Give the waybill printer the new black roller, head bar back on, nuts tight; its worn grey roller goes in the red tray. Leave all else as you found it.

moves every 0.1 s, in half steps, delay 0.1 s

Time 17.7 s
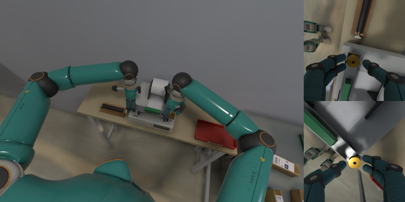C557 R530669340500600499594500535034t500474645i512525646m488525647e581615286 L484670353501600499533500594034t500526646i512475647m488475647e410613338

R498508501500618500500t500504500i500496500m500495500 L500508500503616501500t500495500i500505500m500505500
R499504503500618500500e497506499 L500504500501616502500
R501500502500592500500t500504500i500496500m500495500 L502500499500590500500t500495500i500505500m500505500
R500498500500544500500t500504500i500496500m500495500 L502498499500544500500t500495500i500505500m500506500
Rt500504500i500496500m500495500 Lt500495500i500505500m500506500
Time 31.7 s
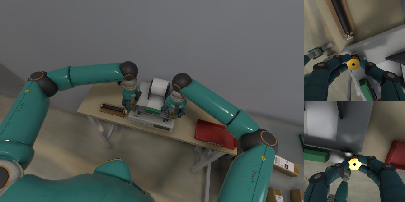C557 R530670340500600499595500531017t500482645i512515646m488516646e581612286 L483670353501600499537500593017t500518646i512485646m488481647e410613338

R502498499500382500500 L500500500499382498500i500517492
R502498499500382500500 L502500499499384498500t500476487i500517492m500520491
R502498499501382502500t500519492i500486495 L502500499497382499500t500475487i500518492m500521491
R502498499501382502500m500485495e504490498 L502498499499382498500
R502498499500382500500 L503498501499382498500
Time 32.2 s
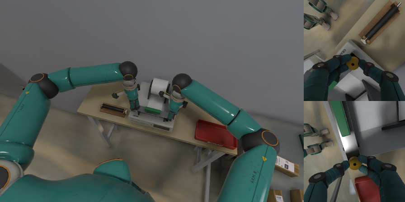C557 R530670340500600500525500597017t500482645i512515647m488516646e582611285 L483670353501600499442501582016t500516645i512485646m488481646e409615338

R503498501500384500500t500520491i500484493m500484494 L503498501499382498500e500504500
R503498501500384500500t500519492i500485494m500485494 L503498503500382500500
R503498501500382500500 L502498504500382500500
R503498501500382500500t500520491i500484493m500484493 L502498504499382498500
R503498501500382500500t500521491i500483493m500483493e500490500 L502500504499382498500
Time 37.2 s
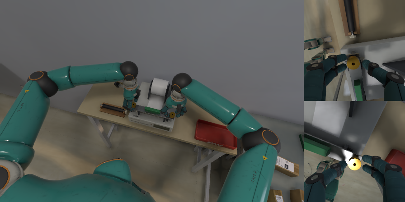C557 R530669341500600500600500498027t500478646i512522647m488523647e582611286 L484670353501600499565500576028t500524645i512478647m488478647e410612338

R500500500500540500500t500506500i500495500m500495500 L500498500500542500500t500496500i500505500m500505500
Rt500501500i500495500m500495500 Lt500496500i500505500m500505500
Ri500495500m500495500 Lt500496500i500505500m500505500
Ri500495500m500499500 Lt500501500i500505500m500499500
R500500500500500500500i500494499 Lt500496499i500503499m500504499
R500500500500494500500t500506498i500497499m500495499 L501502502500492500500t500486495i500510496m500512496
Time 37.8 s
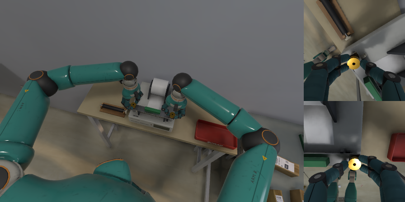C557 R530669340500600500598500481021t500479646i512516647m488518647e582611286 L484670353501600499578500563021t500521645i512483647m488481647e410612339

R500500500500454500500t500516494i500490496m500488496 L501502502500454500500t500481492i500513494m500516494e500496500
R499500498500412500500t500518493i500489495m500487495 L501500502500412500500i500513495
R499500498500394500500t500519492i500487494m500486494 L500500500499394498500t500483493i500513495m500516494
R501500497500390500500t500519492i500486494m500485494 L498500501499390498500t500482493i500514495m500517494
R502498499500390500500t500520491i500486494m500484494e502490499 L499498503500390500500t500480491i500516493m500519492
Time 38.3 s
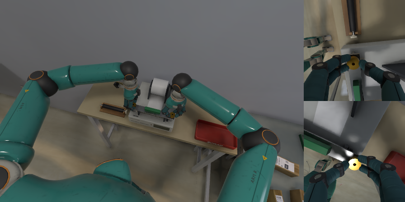C557 R530670340500600500585500553017t500481645i512515646m488516646e582611286 L483670353501600499513501599017t500518644i512484646m488483647e409613338

R502498499500390500500t500522490i500484493m500483493 L501500502500390500500t500478489i500518492m500521491
R502498499500390500500t500524488i500483492m500481492 L501500502499390498500t500477489i500520492m500523491e497502499
R504498498500390500500t500526487i500481491m500479491 L501500502499390498500
R504498500500390500500 L501498502499388498500
R504498500498390501500 L499498503499388498500
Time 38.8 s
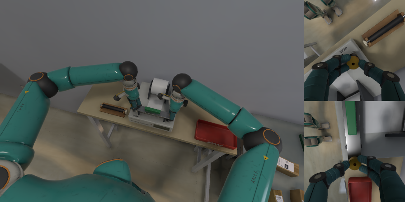C557 R530670340500600500497500600016t500482645i512515646m488516646e582610285 L483670353501600499421502561016t500517644i512484646m488483647e409615338

R504498500498390501500e502490499 L499500503500390500500
R504498500500390500500 L499500503498390501500
R505498502500390500500 L500500504499390498500e500504500
R503498503500390500500 L500500504500388500500
R503498503500390500500 L499500503500388500500
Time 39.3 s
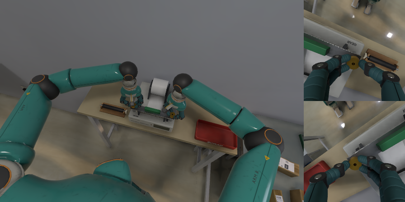C557 R531669340499600499417500556016t500483645i512515646m488516646e582609285 L483670352502600499404502473016t500517644i512485646m488483647e409617338

R503498503500390500500 L499500503498390501500
R502500504500390500500e498492501 L499500503497390499500
R502500504502390499500 L499500503500390500500
R501498502502390499500 L499500503500390500500
R501500502500390500500 L499502503500390500500e500508500
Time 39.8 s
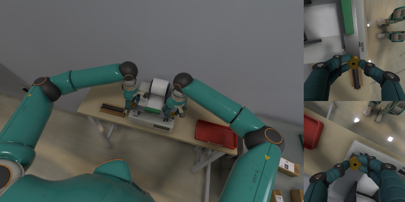C557 R531669340499600500410499457016t500483645i512515646m488516646e582608285 L484670352502600499475500403016t500517644i512485646m488484647e410620337

R499500503500390500500 L499502503498390501500
R499500503500390500500e497494503 L499500503498390501500
R499500503500390500500 L498500501500388500500
R499500503500390500500 L498502501499388498500
R498500501500390500500 L498502501497390499500
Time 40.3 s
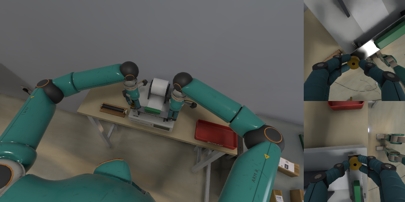C557 R531669341500600499492499400016t500483645i512515646m488516646e582607286 L484670353502600500572499430016t500517644i512485646m488484647e411623337

R498498501502398499500 L498500501498398501500e504508498
R500494500502436499500 L498496501500436500500
R500490500500478500500 L498492501500478500500
hold
L500496500
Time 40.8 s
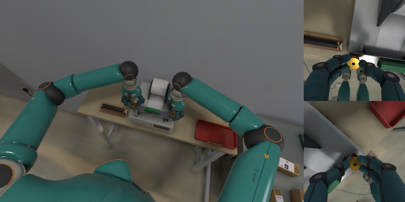C557 R531668341500600499550499413015t500483645i512515646m488516646e582607286 L484669353502600500599498483016t500517644i512485646m488484647e411624337

R500500500
hold
hold
Rt500524489
R501494502500520500500 L500496500
R501486506500556500500e498488501 L501486502500502500500
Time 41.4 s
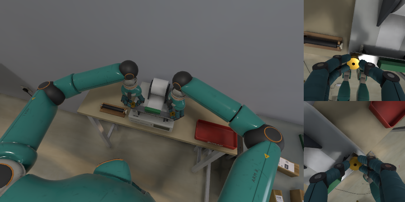C557 R531668341500600499544499410015t500483645i512515646m488516646e581607286 L484668353502600499598498483016t500517644i512485646m488484647e412624337

R501484513500584500500e495486504 L504484509500504500500
R505490520500596500500e492494506 L509490520500506500500
R504500524500600500500e489502509 L515498528500506500500
R503502527502602499500e487502510 L519500537500508500500
R504506524500602500500e487504510 L519510537500508500500
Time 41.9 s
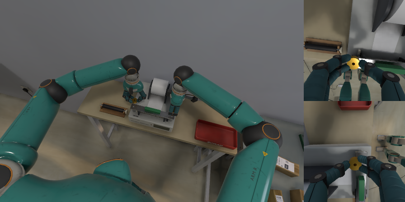C557 R531666346500600499458499409015t500483645i512515646m488516646e579605288 L487666359501600499597498477016t500517644i512485646m488484647e416621337

R505502526500600500500 L517516538501510502500i500519492m500522490
R503504525502600499500 L514526531501508502500
R504510523502602499500 L508536518502506499500
R505516520500602500500 L502540505
R502518514500600500500e490508507 L500536500
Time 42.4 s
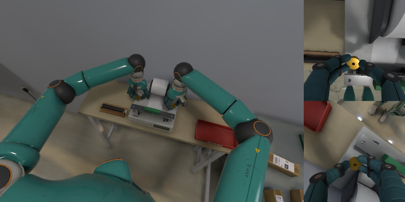C557 R533668353500600500402500482015t500483645i512515646m488516646e575608291 L490674366501600499596499471016t500517644i512485646m488484647e421623337

R502530510500584500500e495510502 L500530500
R500548504501552502500 L500524500
R500554500500524500500 L500518500
R502542499 L500512500
R500526500t500512495i500490496m500489496 L500506500t500488495i500510496m500512495
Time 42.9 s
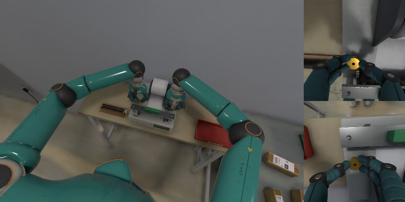C557 R533679354500600500404500526015t500483645i512515646m488516646e574613292 L490680366501600500596499471016t500517644i512485646m488484647e421626336

R500512500t500501500i500499500m500499500 L500504500t500499500i500501500m500501500
R500502500t500499500i500501500m500501500 L500502500t500501500i500499500m500499500
R500502500t500498500i500503500m500503500 Lt500502500i500497500m500497500
Rt500497500i500504500m500504500 Lt500503500i500496500m500496500
Rt500492500i500510500m500509500 Lt500508500i500490500m500491500
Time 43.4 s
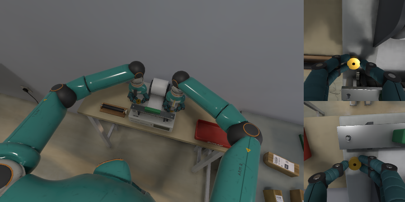C557 R533681354500600500403500526022t500479645i512518646m488519647e573614292 L490681366501600500596499471023t500521645i512482647m488480647e421627336

Rt500490500i500512500m500511500 Lt500510500i500489500m500490499
Rt500494500i500509500m500507500 Lt500506500i500492500m500493499
Ri500504500
R500480500 L500488500t500498500i500501500m500501500
R500444500 L500468500m500502500
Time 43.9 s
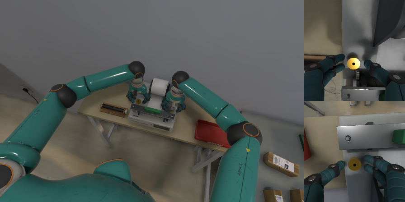C557 R533678354500600500403500526040t500471645i512528646m488528647e573613292 L490679366501600500596499471039t500528645i512473647m488472646e421626336

R502424499498520505500 L502452499500504500500
R507432497492556512500 L501446497502512499500
R516446493490582516500e520478486 L503450497504526498500
R525454487491588519500e536482473 L505456496507544497500
R535462480495588522500e554490455 L508462490509554496500
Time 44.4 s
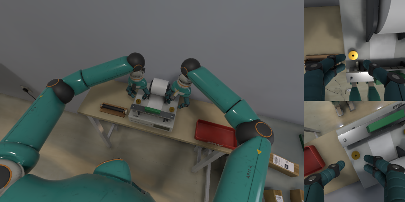C557 R536662353488599498431493572040t500471645i512528646m488528647e579606288 L491667365503600503588498452036t500527645i512474647m488473646e420620337

R541472475497590523500 L515468480509556496500
R544478471502590523500 L520476476508556494500
R546480470505590522500 L523482474507556492500e490492502
R546482470509590520500 L524490471507556490500e490494502
R545482469513590518500 L524494470505556491500
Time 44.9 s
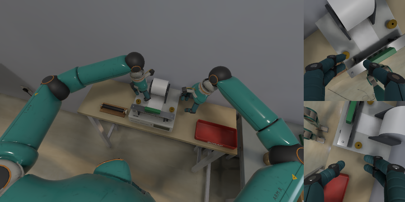C557 R548656346473594519511483598040t500471645i512528646m488528647e598606268 L496661359513599507551499414036t500527645i512474647m488474646e417617338

R543480469516590515500 L524496470505556491500
R541482470517590512500 L526496471504556489500
R540484471518590511500e526472431 L524496471501556488500
R540484471520588506500 L524496471500554489500
R538482472521586502500 L525496473500554489500
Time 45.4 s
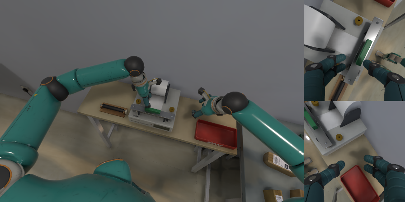C557 R560651338494586551581474552040t500471645i512528646m488528647e607600247 L503660350525597499500499400036t500527645i512474647m488474646e417619338

R536482473522588501500 L523494474500552489500
R530486480518572501500 L518496481499540492500
R516492491509538500500 L509500491498520496500
R504498500502512499500 L503500497
R501500502
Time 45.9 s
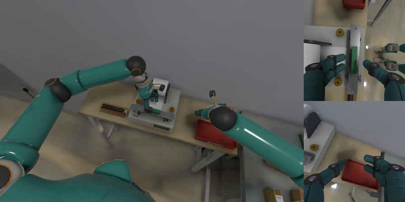C557 R566648334522579558596471504040t500471645i512528646m488528647e607600248 L507659346529595491471499404036t500527645i512474647m488474646e419620338

hold
L501514502
L501542502499500503500
L502556499t500498500i500502500m500501500
L502548499501500502500t500487497i500510498m500510498
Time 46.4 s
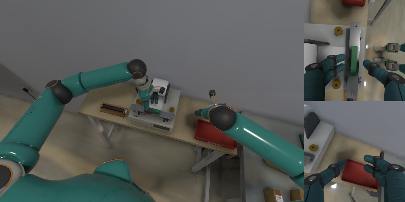C557 R566648334522579557596471504040t500471645i512528646m488528647e607600248 L508667346528595490471499404034t500526645i512475647m488474646e419624337

L500530500t500496500i500505500m500505500
L500516500t500497501i500504501m500504501
Lt500499502i500503501m500503501
Lt500497501i500505500m500504500
Lt500495500i500506500m500505500
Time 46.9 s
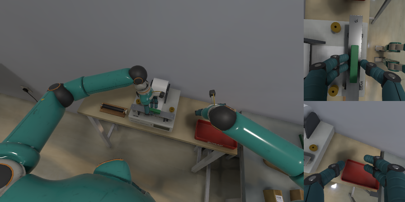C557 R566648334522579557595471504040t500471645i512528646m488528647e607600248 L508670346528596490471499404021t500519646i512482647m488481647e419626336

Lt500495500i500505500m500505500
Lt500495500i500505500m500505500
Lt500495500i500501500m500505500
Lt500494498i500505498m500504499
Lt500481491i500516493m500514494
Lt500470482i500525488m500524488
R494502501500496500500 L500498500t500467478i500528485m500527485
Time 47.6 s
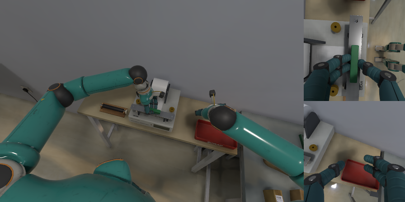C557 R566648334522579557596471504040t500471645i512528646m488528647e607600248 L508670346528596490471499404010t500513645i512486647m488486646e419626336

R478506501497486499500 L500492500t500467478i500529485m500527486
R464512503496476500500 L500484500
R457514506496472500500 L500476500t500468479
R454516505496468500500 L495462502
R450516505496466500500 L488442508500496500500
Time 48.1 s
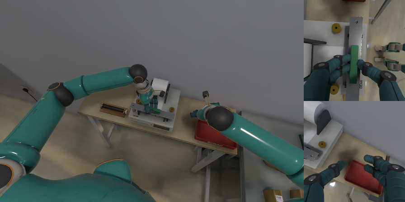C557 R558650335512581558593471522040t500471645i512528646m488528647e606602250 L508667346528596491471499404009t500513645i512486647m488486646e419624337

R446518507496464500500e493504519 L468444521500490500500e475464507
R444518508495462498500 L438464543500480500500
R444518508495462498500 L415484559500472500500
R444518508495464498500 L408496564500470500500
R444518508495464498500 L410496563500470500500
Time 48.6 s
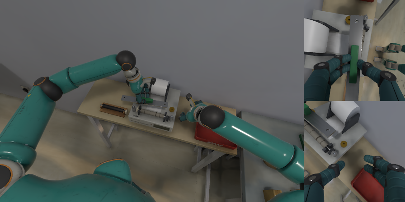C557 R543655337493583555579471554040t500471645i512528646m488528647e604605257 L492657356529596496488499401009t500512645i512486647m488486646e404619337

R444518508497464497500 L410496563500468500500
R446518507497464497500 L408498564500468500500
R444516508497464497500 L407498562500470500500
R444518508497464497500 L409496561500470500500
R447518509496464495500e477506537 L410496563500470500500e453484484
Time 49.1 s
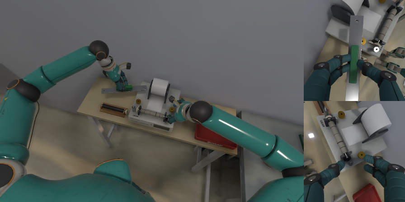C557 R527660339477586547555472579040t500471645i512528646m488528647e599609266 L467657374529596504518499402009t500512645i512486647m488486646e387618333

R453514508497468497500e476502535 L412496562500470500500e458482486
R457512506498472496500 L413496559501470502500
R462514504498474496500 L421498553501472502500
R469510503499478498500 L433494546500476500500
R477508504499486498500 L451496533500484500500
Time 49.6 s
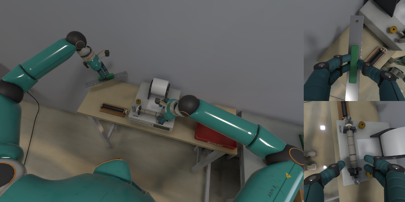C557 R514664340469588537529472592040t500471645i512528646m488528647e593610274 L444657390526596512544499410009t500512644i512486647m488486646e379614329

L478498514
R500500500500498500500
R502500499
hold
L500498500
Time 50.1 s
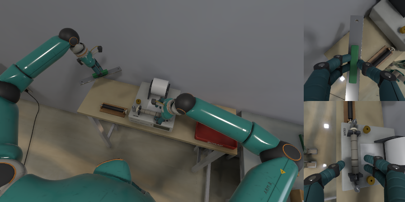C557 R512665340467588535524472593040t500471645i512528646m488528647e592611275 L440657393526596513548499412009t500512644i512486647m488486646e378614329

R498502501
R491520509
R483540516 Lt500469480m500528485
R479552521
R479554523500502500500t500502500i500497500m500498500
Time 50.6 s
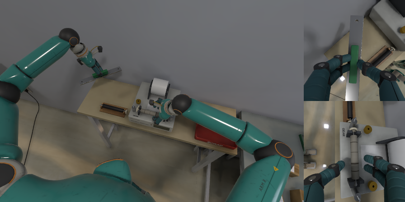C557 R509672344467588535525472593040t500471645i512528646m488528647e588616278 L440657394526596513548499412009t500513645i512486647m488486646e378614329

R486542517t500506499i500496500m500495499
R490528511t500502500i500498500m500497500
R495514504t500505500i500496500m500495500
R498506501t500504500i500496500m500496500
Ri500496500m500495500
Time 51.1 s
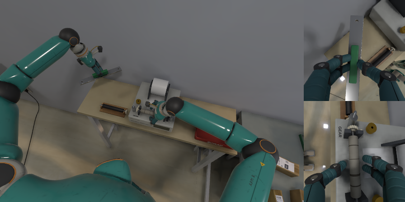C557 R507679346468588535525472593029t500477645i512523646m488523647e585620281 L440657393526596513548499412009t500513645i512486647m488486646e378614329

Rt500504500i500496500m500495500
R500500500t500504500i500496500m500495500
Rt500504500i500496500m500495500
Rt500504500i500496500m500495500
Rt500499500i500496500m500499500
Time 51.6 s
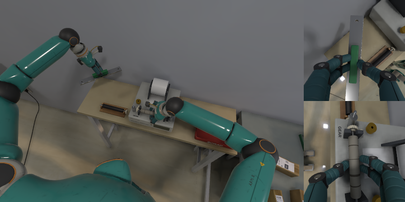C557 R506679347468588535525472593019t500481646i512518646m488517647e585620281 L440657393526596513548499412009t500513645i512486647m488486646e378614329

Ri500496500
Rt500509497i500495498m500493497
Rt500520492i500489495m500485494
Rt500528487i500482492m500479491
Rt500526487
hold
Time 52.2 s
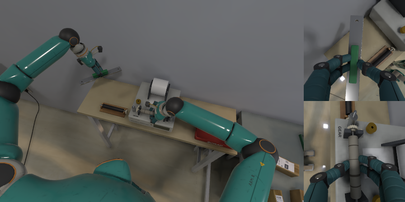C557 R506679346468588535525472593015t500484645i512516646m488515646e585620281 L440657393526596513548499412009t500513645i512486647m488486646e378614329

R500498500t500524488i500481492
R500488500
R500472500
R500454500e503468503
R502442499
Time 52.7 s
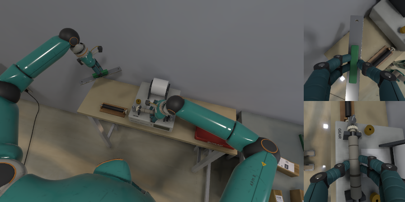C557 R507674347468588535525472593015t500484645i512516646m488515646e586617281 L440657394526596513548499412009t500513645i512486647m488486646e378614329

R517440494
R541448488498500501500
R573466482496500502500
R603488475493500503500
R618500469491500504500
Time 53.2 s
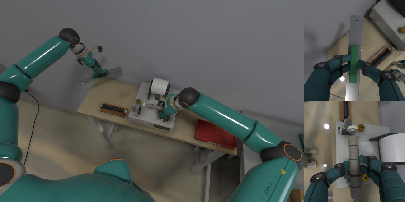C557 R525663342466589532526476594015t500484645i512516646m488515646e595610271 L440657394526596513548499412009t500513645i512486647m488486646e378614329

R620500470490500502500e549480423
R618502470490500502500e538478430
R617506471490500502500
R615518472490500502500
R613530473490500502500
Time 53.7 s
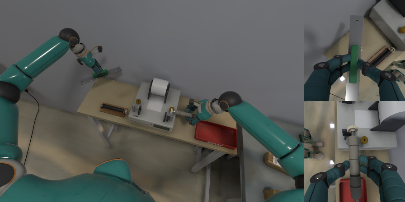C557 R555665335464590525527485595015t500484645i512516646m488515646e606606252 L440657393526596513548499412009t500513645i512486647m488486646e378614329

R609544475490500502500
R605552474492500501500
R601554476492500501500
R596550478492500501500e501514493
R577540480492500501500
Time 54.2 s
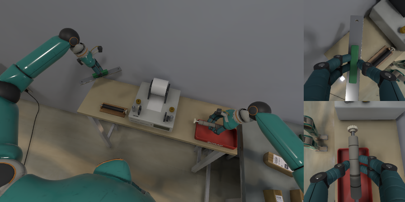C557 R586680328462591516527494596015t500484645i512516646m488515646e608610245 L440657393526596513548499412009t500513645i512486647m488486646e378614329

R557530485
R532518492497500499500 Lt500469481i500530484
hold
hold
hold
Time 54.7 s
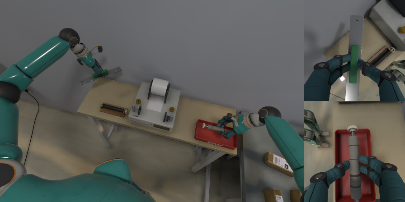C557 R591683327462591515527496596015t500484645i512516646m488515646e607612245 L440657394526596513548499412009t500513645i512486647m488486646e378614329

R502524499501502502500
R504546498502502504500
R503556497
R502550499
R500536500500500500500
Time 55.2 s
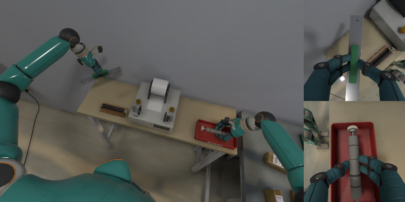C557 R592694326460590515528496596015t500484645i512516646m488515646e606618246 L440657393526596513548499412009t500513645i512486647m488486646e378614329

R500524500t500518492i500486495m500484494
R500512500t500506498i500495499m500494499
R499506498t500499500i500501500m500501500
Rt500498500i500502500m500502500
Rt500497500i500503500m500503500
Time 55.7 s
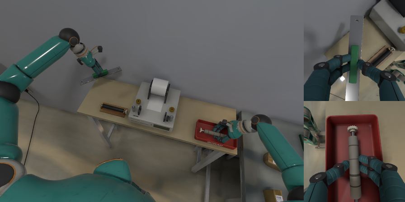C557 R591697326460590515528496596019t500481645i512518646m488517646e606620247 L440657393526596513548499412009t500513645i512486647m488486646e378614329

Rt500497500i500504500m500504500
Ri500503500m500504500
Rm500504500
R500496500
R500478500m500503500
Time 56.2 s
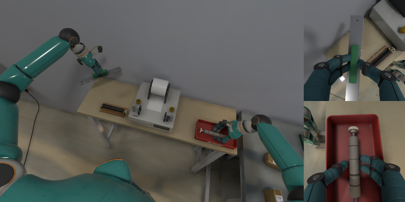C557 R592697326460590515528496596026t500478645i512521646m488521646e606620247 L440657393526596513548499412009t500513645i512486647m488486646e378614329

R500452500
R498424501t500499500i500501500m500501500e508454490
R498402501502500499500t500495500i500504500m500503500
R494390501501500497500t500493500i500506500m500505500
R481392502501500497500
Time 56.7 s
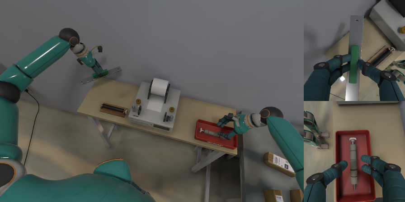C557 R591676326461591516528495596033t500474645i512524646m488525646e608608243 L440657393526596513548499412009t500513645i512486647m488486646e378614329

R443418510503500497500t500497500
R405454519503500497500
R385480523503500497500e493492527
R381494523e489498538
R378500522504500498500e485506549
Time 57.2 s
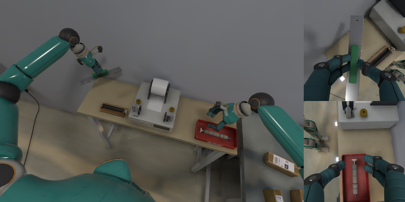C557 R566663331465592518528492596039t500472645i512527647m488528646e607603248 L440657394526596513548499412009t500513645i512486647m488486646e378614329

R378502522503500497500e482512557
R381502523503500497500e474512564
R381500523e466510570 Lt500470482m500529484
R380498526503500497500
R380502526503500497500
